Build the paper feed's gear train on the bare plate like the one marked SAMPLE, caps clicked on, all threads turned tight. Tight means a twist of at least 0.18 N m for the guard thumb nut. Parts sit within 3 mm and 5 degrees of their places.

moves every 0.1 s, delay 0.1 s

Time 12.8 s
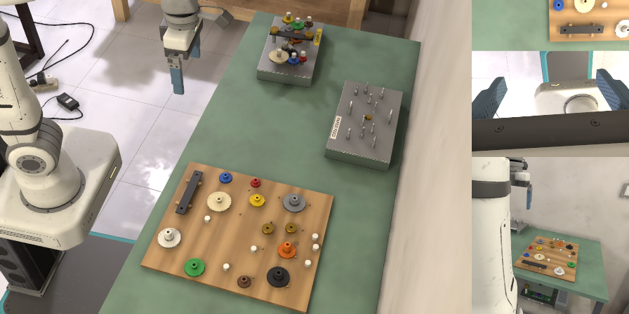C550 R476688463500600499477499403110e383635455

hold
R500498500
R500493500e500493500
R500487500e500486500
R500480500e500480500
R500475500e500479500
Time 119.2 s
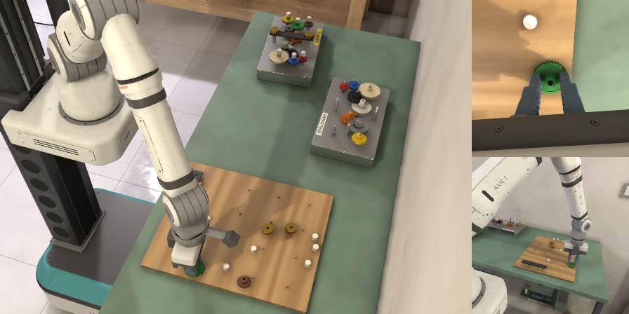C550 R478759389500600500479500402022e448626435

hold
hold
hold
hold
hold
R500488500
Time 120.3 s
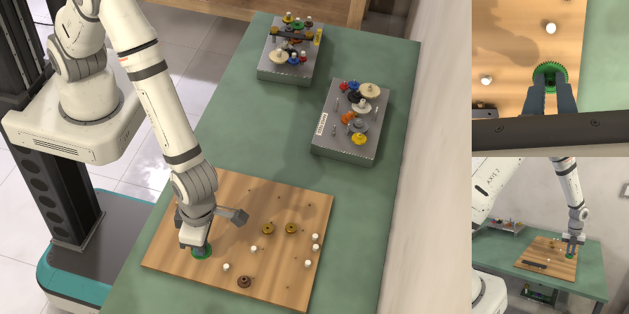C550 R484747395500600500479500402012e447619443

R540494539
R541494540
R540493540
R540494540
R540494539
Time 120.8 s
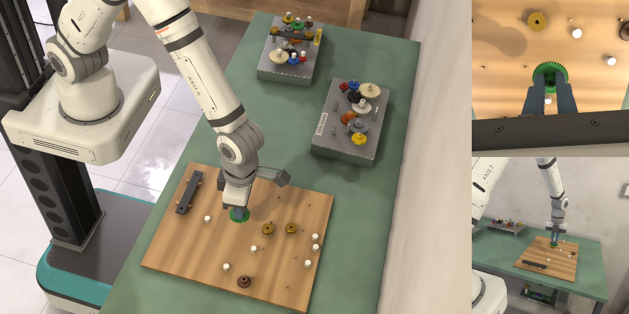C550 R505743415500600499479499402012e455617455

R540494540
R540494540
R540494540
R540494539
R540493540
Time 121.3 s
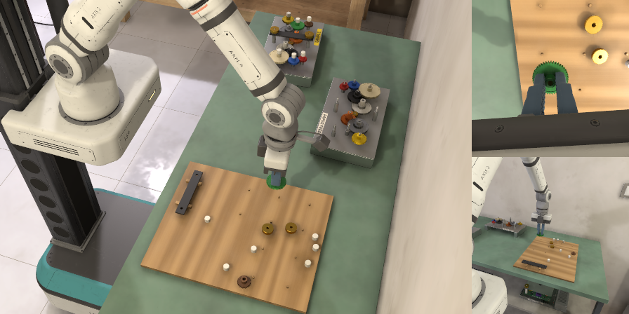C550 R526740435500600500479499402012e464618465

R540493540
R540494540
R540494539
R540494539
R540494539
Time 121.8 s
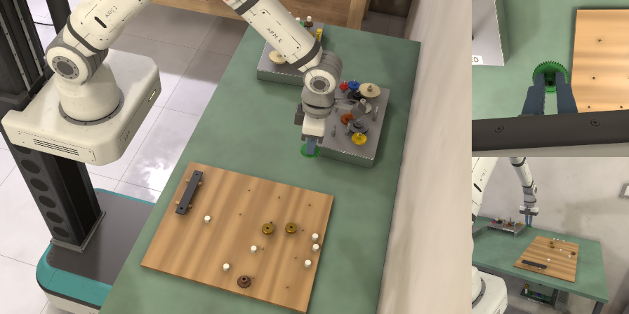C550 R547737455500600499478499402012e474623475

R539496540
R540498540
R539501539
R533504533
R525506525
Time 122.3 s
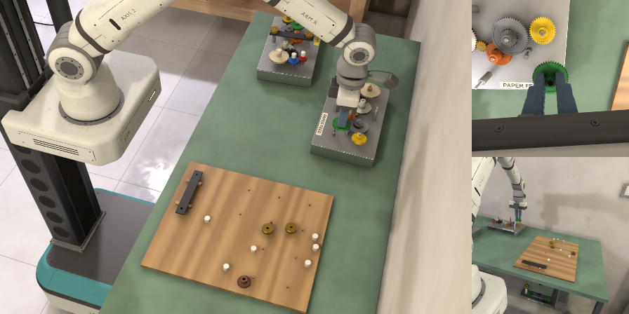C550 R567736475500600499478499402012e485632484

R514505513
R505503505
R500501500
hold
hold
R499506500
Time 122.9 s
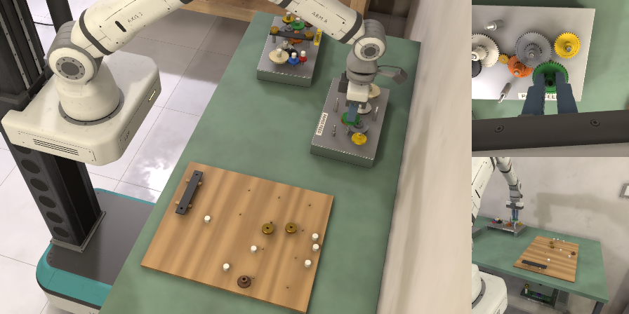C550 R573738480500600500478500402012e490637487

R499511500
R500512500
R501508500
R500506500
R499506500
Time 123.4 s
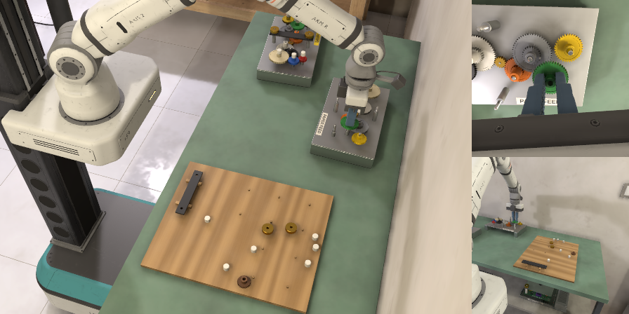C550 R573742480500600500478500402012e491639487

R500505500
hold
hold
hold
R500507500
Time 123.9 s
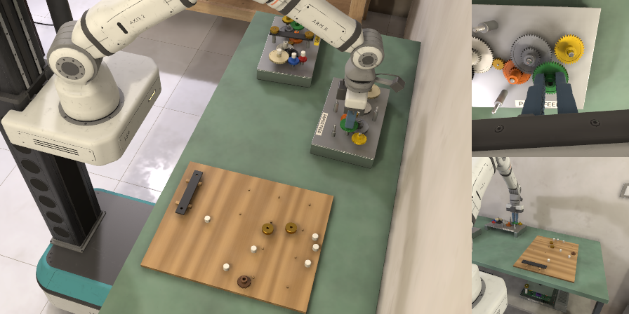C550 R573744480500600500478500402012e492640487

R500513500
R500513500
R500507500
hold
hold
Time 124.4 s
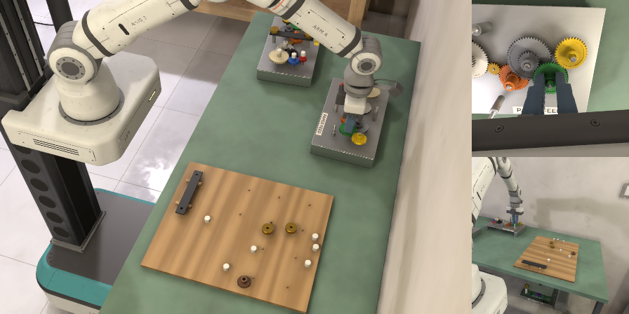C550 R573748480500600500478500402012e493642487

R500502500500500500510
hold
hold
hold
hold
hold
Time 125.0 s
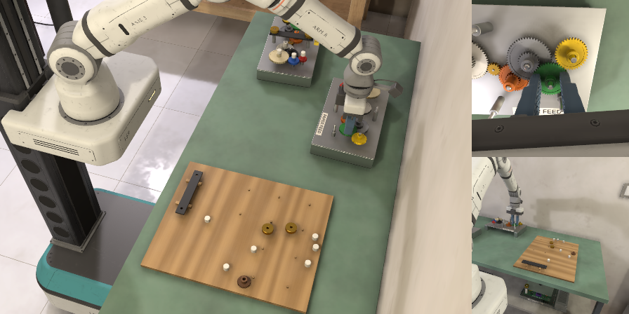C550 R573748480501600500478500402023e493642487

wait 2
R499488500
R498476498
R492467488500499500500
R484469476500498500500
R476483463501497500500
R471498456500497500500
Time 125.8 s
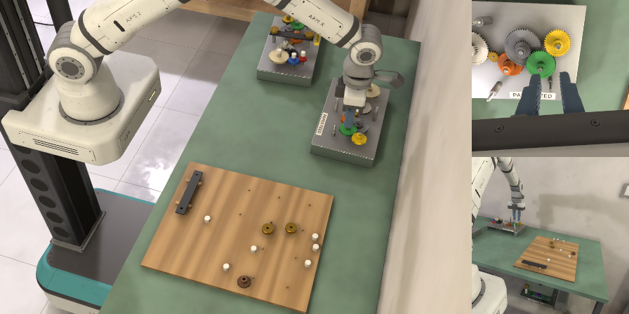C550 R569737476501600500480500402022e488635485

R468507452500497501500
R468508452500496500500
R468508451500496500500
R467509451499496500500
R468509451499496500500
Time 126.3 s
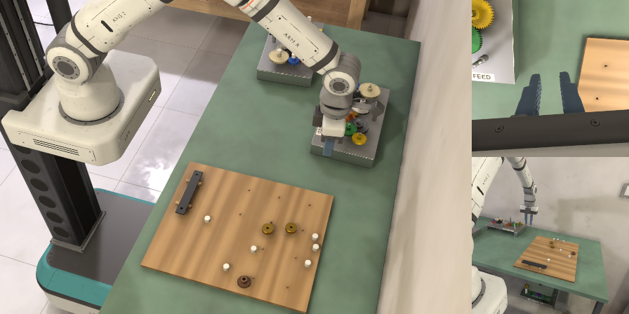C550 R553739452501600501486501401022e479628473

R468509452500497500500
R468509452500497501500
R468509451500496501500
R468509451499496500500
R467509451499497500500
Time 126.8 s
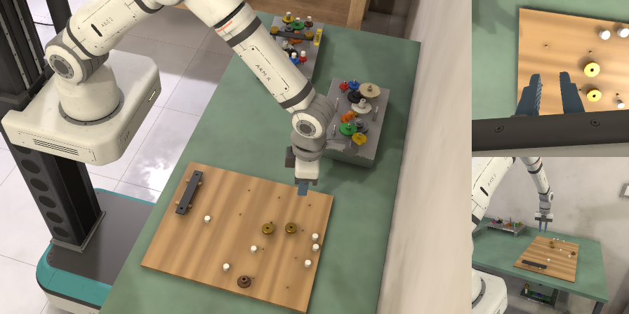C550 R537744427500600501493501400022e473627460

R467509452499497500500
R468509452500496500500
R468509452500496500500
R468509451500497500500
R468508452499497500500
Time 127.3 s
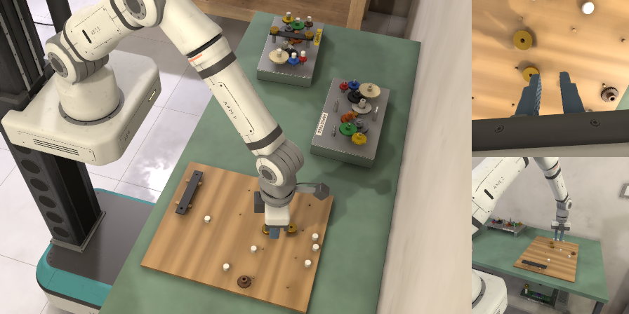C550 R520749402501600501499501400022e466629447

R470508454499496500500
R475506463
R482505474500498500500
R491503487
hold
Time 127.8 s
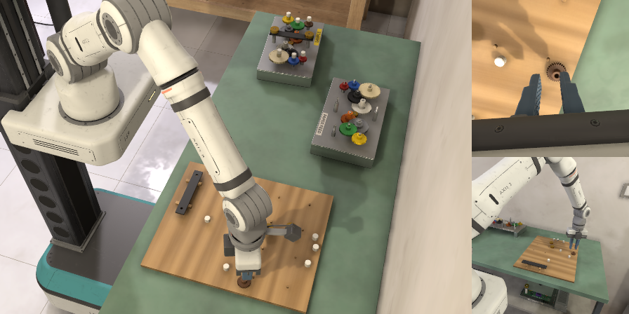C550 R506752381501600501505501400022e460633435

hold
hold
hold
R500506500
R500513500
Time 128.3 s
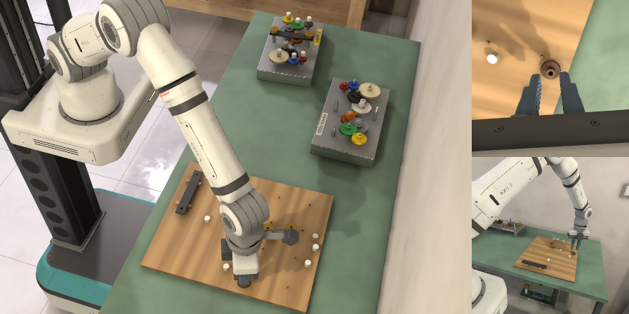C550 R505753380501600500505500400022e459634434

R500516500
R500514500
R499509500
hold
R500501500
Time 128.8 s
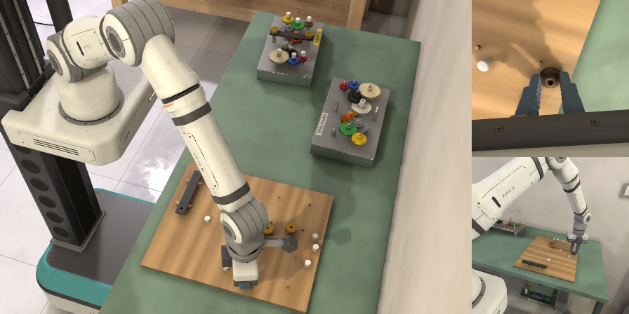C550 R505759380501600500505500400022e461637432

hold
R500500500500500501478
hold
hold
hold
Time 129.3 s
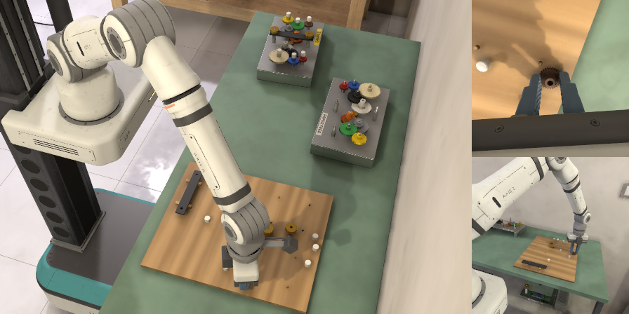C550 R505759380500600501505501400017e461638432

hold
hold
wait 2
R500489500
R501477502
R506468512
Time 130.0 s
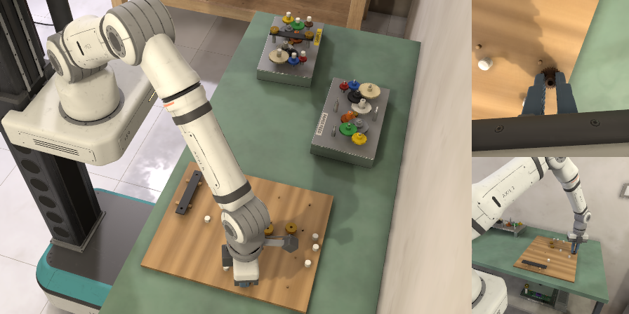C550 R505757380500600500505500400012e461637433

R513467524
R521476536
R525486544500500500500
R527493547
R528493547
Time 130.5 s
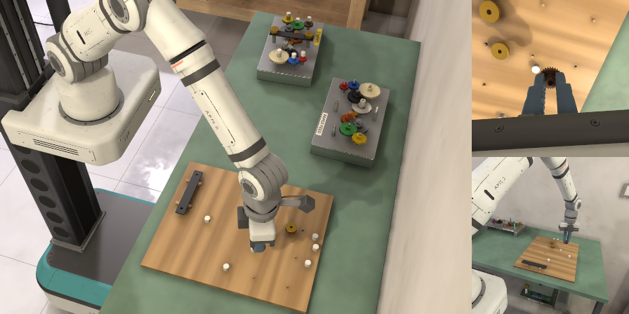C550 R514745396500600500505500400012e461628444

R528494547
R528494548
R527494548
R527493547
R527493547
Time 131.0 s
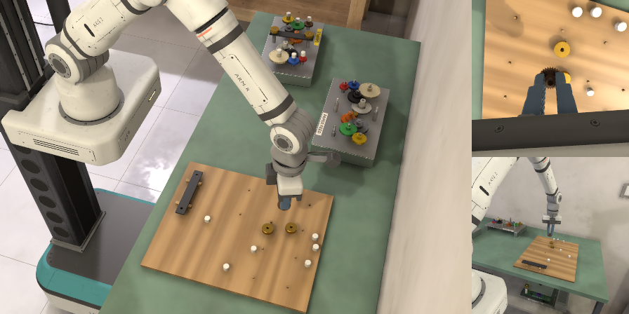C550 R529742420500600500505500400012e467624457

R527493547
R527493548
R527493547
R528494547
R527494547
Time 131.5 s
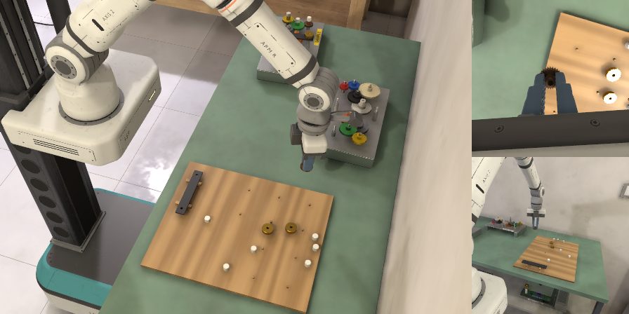C550 R543738445500600500505500400012e473623469

R527494547
R527494547
R528497547
R527500546
R522502540
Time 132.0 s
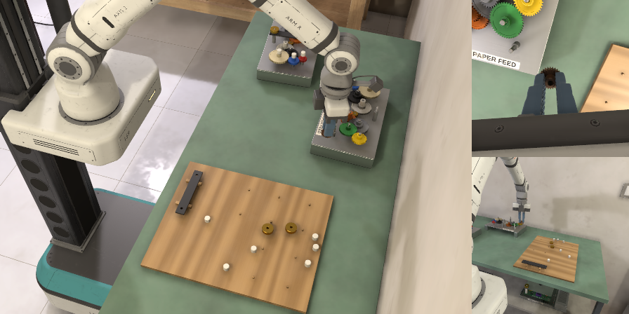C550 R558736469500600500505500400012e480627481

R517504531
R510504517
R503504505
hold
R499500499
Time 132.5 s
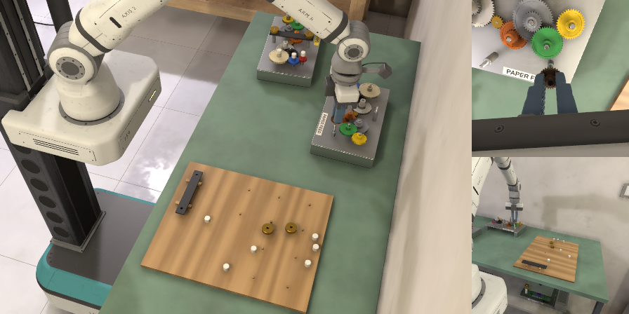C550 R564738479500600500505500400012e485631487

hold
hold
R500505500
R500510501
R500512501
R499509500
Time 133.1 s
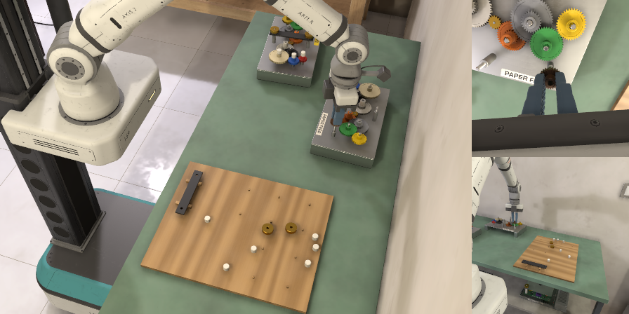C550 R564741479500600500505500400012e485632487

R499507500
R500505500
R500504500
hold
hold
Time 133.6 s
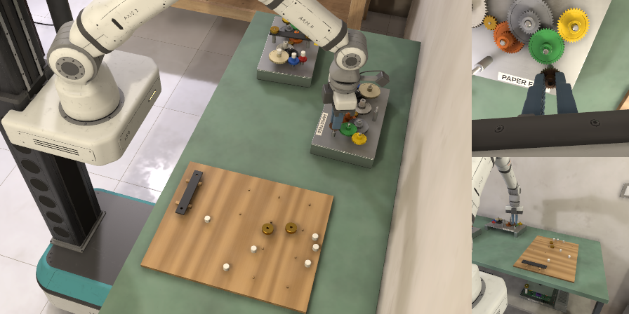C550 R564744479500600500505500400012e487633487

R500499500
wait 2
R500506500
R500512500
R500513500
R500508500
R500503500
